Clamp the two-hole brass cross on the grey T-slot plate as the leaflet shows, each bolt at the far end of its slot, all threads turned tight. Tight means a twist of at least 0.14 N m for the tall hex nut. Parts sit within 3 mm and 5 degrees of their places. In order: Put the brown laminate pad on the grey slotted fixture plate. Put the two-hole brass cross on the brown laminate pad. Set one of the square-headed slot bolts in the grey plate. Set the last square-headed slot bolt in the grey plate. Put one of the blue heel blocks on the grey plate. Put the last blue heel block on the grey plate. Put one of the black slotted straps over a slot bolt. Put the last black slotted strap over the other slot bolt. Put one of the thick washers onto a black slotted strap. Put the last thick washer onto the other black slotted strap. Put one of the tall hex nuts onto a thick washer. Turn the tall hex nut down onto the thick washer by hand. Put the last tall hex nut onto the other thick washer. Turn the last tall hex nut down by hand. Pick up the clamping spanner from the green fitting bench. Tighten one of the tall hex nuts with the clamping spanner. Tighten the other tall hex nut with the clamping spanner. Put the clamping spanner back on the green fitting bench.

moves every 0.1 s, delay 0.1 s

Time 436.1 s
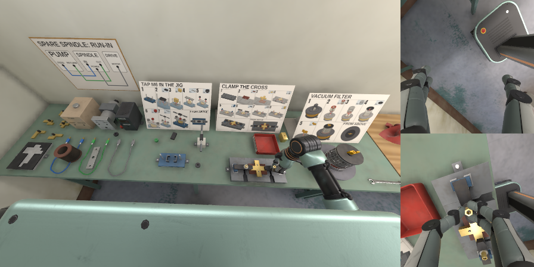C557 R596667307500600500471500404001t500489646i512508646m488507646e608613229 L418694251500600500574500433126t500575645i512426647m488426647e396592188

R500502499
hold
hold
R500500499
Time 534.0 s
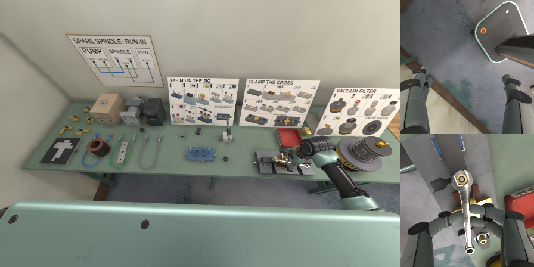C557 R615670315510599511533486593008t500486630i512511631m488511631e616605229 L418694251500600500574500433126t500575645i512426647m488426647e396592189

R494499489500523500500
R493499488500527500500
R491499488500528500500
R489499489500529500500
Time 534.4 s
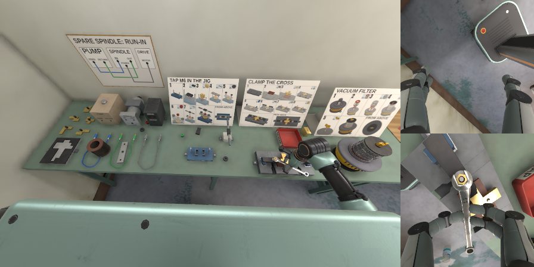C557 R613670310514599507562486577008t500486630i512511631m488511631e615606227 L417694251500600500574500433126t500575645i512426647m488426647e396592189

R488499490500529500500
R487499492500529500500
R487499493500529500500
R486499495500528500500
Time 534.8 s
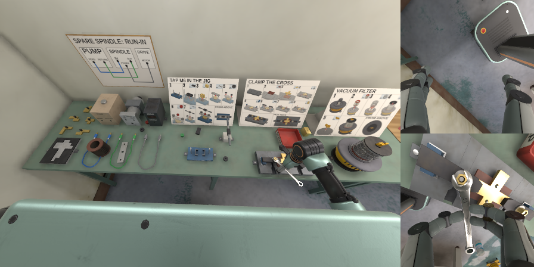C557 R608670306516599501589486543008t500486630i512511631m488511631e610611227 L417694251500600500574500433126t500575645i512426647m488426647e396592189

R486499496500527500500
R487499497500524500500
R490499499500519500500
R492499500500514500500
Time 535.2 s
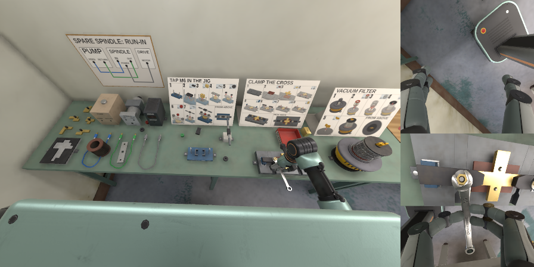C557 R602670304515599494599486504008t500486630i512511631m488511631e604615228 L417694251500600500574500433126t500575645i512426647m488426647e396592189

R494499500500509500500
Rt500510494i500490494
hold
hold
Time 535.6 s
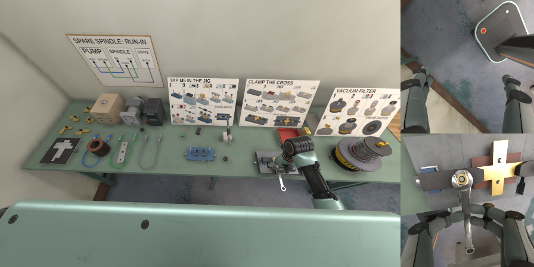C557 R600670304514599492598485489008t500486630i512511631m488511631e601617230 L418694251500600500574500433126t500575645i512426647m488426647e396592189

R499499500500500500500
R498499500500503500500
R496499500500506500500
R495499500500508500500
R494499501500510500500
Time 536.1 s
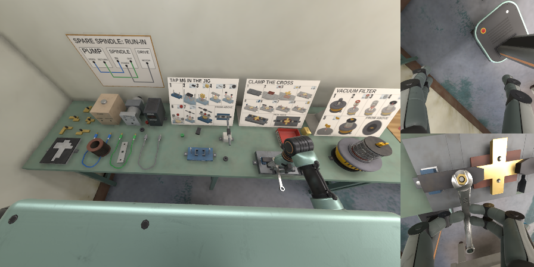C557 R600670304513599491598486484008t500486630i512511631m488511631e601618230 L417694251500600500574500433126t500575645i512426647m488426647e396592189

R494499501500511500500
R494499501500511500500
R493499501500511500500
R493499502500511500500
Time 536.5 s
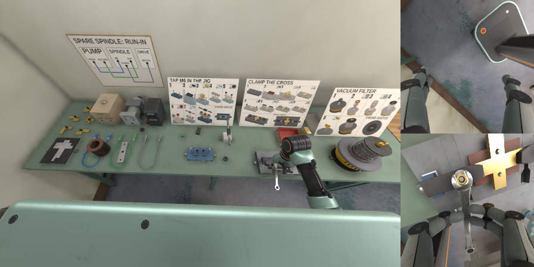C557 R597670304512599489594486469008t500486630i512511631m488511631e598619232 L418694251500600500574500433126t500575645i512426647m488426647e396592189

R500499500500500500500
R502499499500497500500
hold
hold
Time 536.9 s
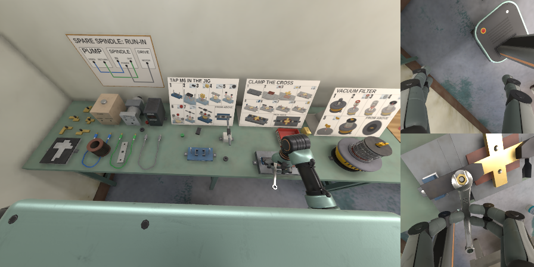C557 R597670304511599489592486464008t500486630i512511631m488511631e598620232 L418694251500600500574500433126t500575645i512426647m488426647e396592189

hold
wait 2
R499499500500503500500
R497499500500506500500
R496499501501508500500
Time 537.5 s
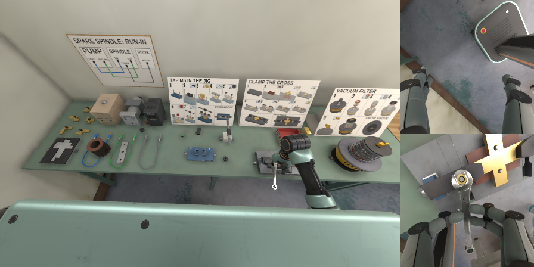C557 R597670304511599488591485462008t500486630i512511631m488511631e597620232 L418694251500600500574500433126t500575645i512426647m488426647e396592189

R495499502501510500500
R494499502500511500500
R494499502500512500500
R495499502500512500500
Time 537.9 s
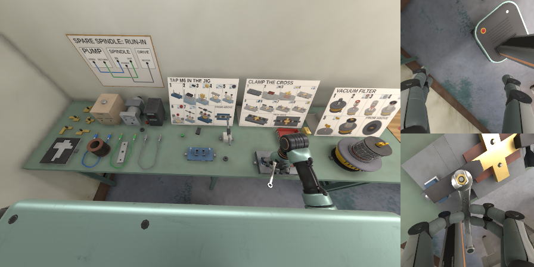C557 R595670305509599487585486449008t500486630i512511631m488511631e595621234 L418694251500600500574500433126t500575645i512426647m488426647e396592189

R495499503500512500500
R495499503500511500500
R495499503500511500500i500490493m500490493
R495499503500512500500
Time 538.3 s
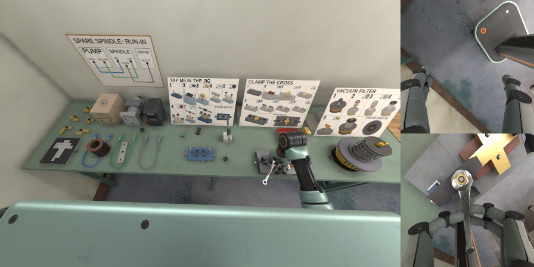C557 R593670306507599486575486436008t500486630i512511631m488511631e594622236 L418694251500600500574500433126t500575645i512426647m488426647e396592189

R495499504500512500500
R495499504501511500500
R496499504501511500500
R496499504500512500500
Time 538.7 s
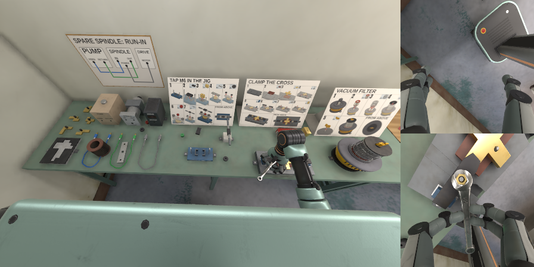C557 R591670308504599485563486424008t500486630i512511631m488511631e592623238 L418694251500600500574500433126t500575645i512426647m488426647e396592188

R496499505500512500500
R496499505500511500500
R496499505500511500500
R497499503500508500500
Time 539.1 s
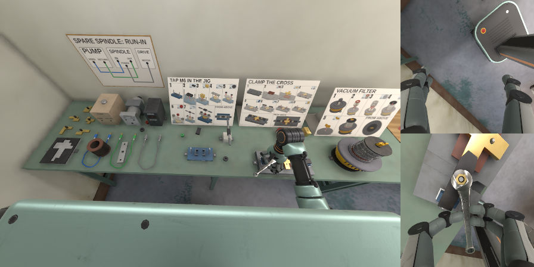C557 R589670310501599485549486414008t500486630i512511631m488511631e591623240 L418694251500600500574500433126t500575645i512426647m488426647e396592189

R498499502500505500500
R498499502500504500500
R499499502500504500500
R499499502500504500500
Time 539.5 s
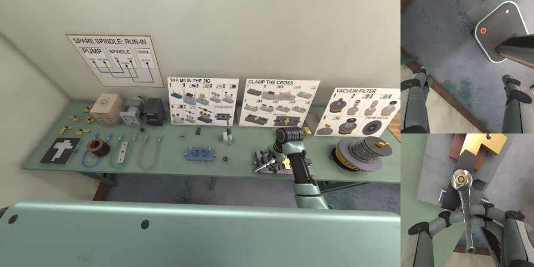C557 R588670311500599484540486410008t500486630i512511631m488511631e590623242 L417694251500600500574500433126t500575645i512426647m488426647e396592189

R499499502501504500500
R499499502501503500500
R499499502500504500500
R498499504500508500500
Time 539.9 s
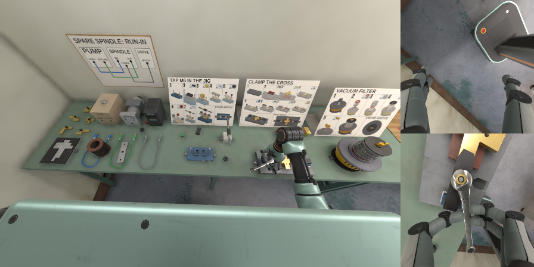C557 R588670312499599485535486407008t500486630i512511631m488511631e590623242 L418694251500600500574500433126t500575645i512426647m488426647e396592189

R497499505500510500500
R498499504500509500500
R500499499500498500500
hold
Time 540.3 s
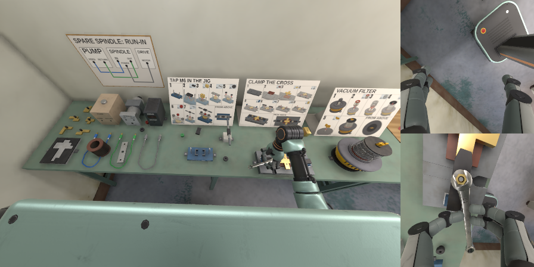C557 R587670313497599485524486404008t500486630i512511631m488511631e590623243 L418694251500600500574500433126t500575645i512426647m488426647e396592189

hold
hold
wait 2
R499499500500499500500
Rt500509495
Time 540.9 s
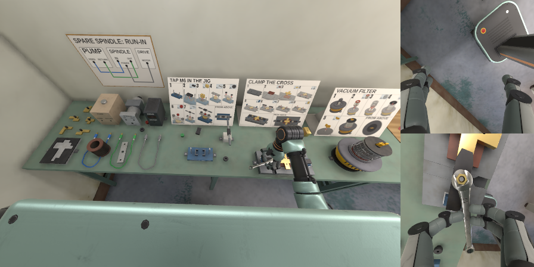C557 R587670313498599485528486405008t500486630i512511631m488511631e590623243 L418694251500600500574500433126t500575645i512426647m488426647e396592188

R500499500500498500500
R500499499500496499500
hold
hold
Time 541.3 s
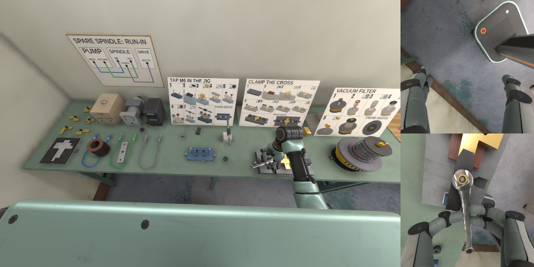C557 R587670313499599485531486406008t500486630i512511631m488511631e589623243 L418694251500600500574500433126t500575645i512426647m488426647e396592189

hold
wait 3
R500499499500497500500
R500499498500495500500
R498499497
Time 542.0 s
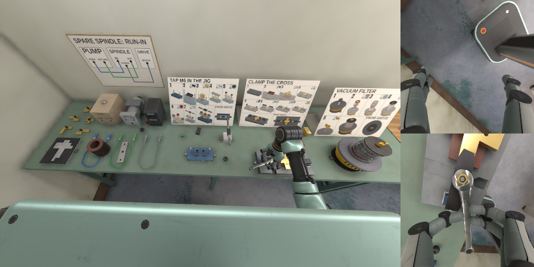C557 R588670312499599485533486407008t500486630i512511631m488511631e589623243 L418694251500600500574500433126t500575645i512426647m488426647e396592189

R497499497
R496499497
R495499497
R495499497
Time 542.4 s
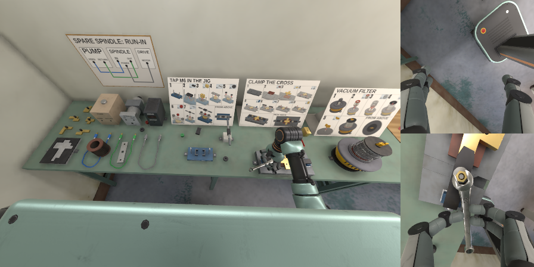C557 R587670311500599485535486408008t500486630i512511631m488511631e589624242 L418694251500600500574500433126t500575645i512426647m488426647e396592188

R495499497
R495499497
R495499497
R497499497
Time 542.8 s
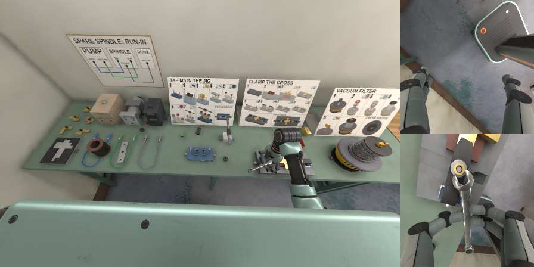C557 R585670310500599485535486407008t500486630i512511631m488511631e587624241 L418694251500600500574500433126t500575645i512426647m488426647e396592189

hold
hold
hold
hold
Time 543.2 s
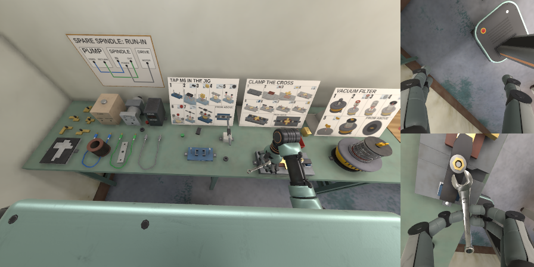C557 R584670309500599485536486408008t500486630i512511630m488511630e587625240 L418694251500600500574500433126t500575645i512426647m488426647e396592188

R498494498502500501500
R497488497504499501500
R500486496504495501500
R505488497503489501500
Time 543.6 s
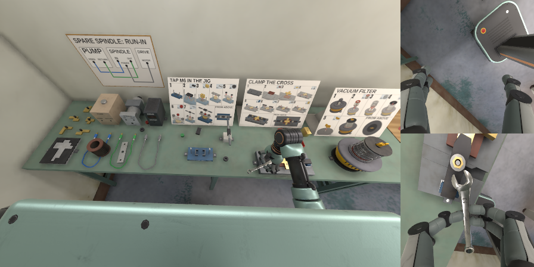C557 R583667309499599488537490408008t500486630i512511630m488510630e588624238 L418694251500600500574500433126t500575645i512426647m488426647e396592188

R511491498502481502500
R514494498501475502500
R516496498503472502500
R516496498505471502500
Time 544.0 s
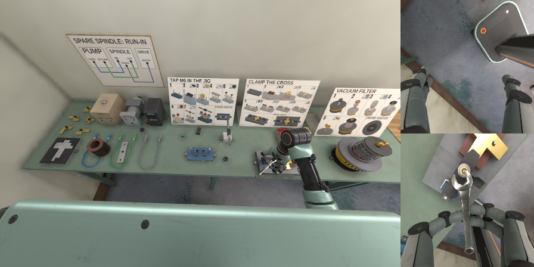C557 R588663308500600491564493423008t500486630i512511630m488510630e596621236 L418694251500600500574500433126t500575645i512426647m488426647e396592188

R515496497506470502500
R515496497505470501500
R517496498503471501500t500510493i500491495m500491495
R520498498501470500500
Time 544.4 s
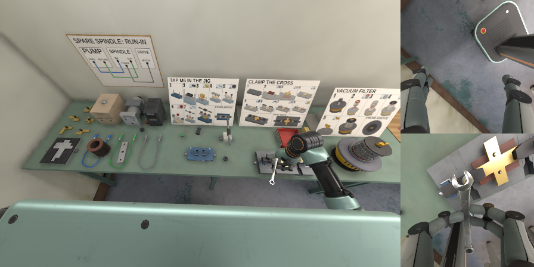C557 R595662307500600499591500459008t500486630i512511630m488510630e608613231 L418694251500600500574500433126t500575645i512426647m488426647e396592189

R521500498501470499500
R520501498501470498500
R517502497500470496500
R515502498500470495500
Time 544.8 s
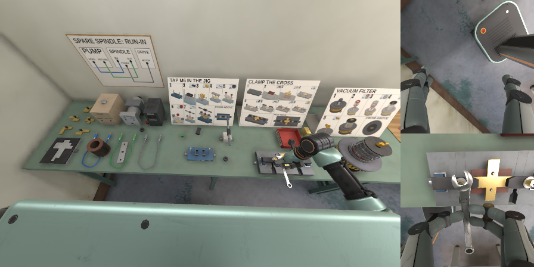C557 R604662306502600500600498505008t500486630i512511630m488510630e618603228 L417694251500600500574500433126t500575645i512426647m488426647e396592188

R514502498499470495500
R514502498499472494500
R513502498499476495500
R510501499499480496500
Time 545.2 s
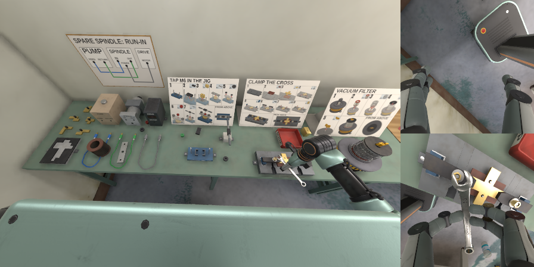C557 R611664306510599502588490547008t500486630i512511630m488510630e621600227 L418694251500600500574500433126t500575645i512426647m488426647e396592189

R507501499499486497500
R504503499499491498500
R502506499
R501507499
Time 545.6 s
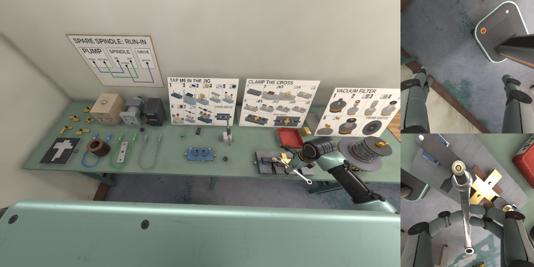C557 R614665305513599502577488563008t500486630i512511630m488510630e621599226 L417694251500600500574500433126t500575645i512426647m488426647e396592189

hold
R499501500
hold
hold
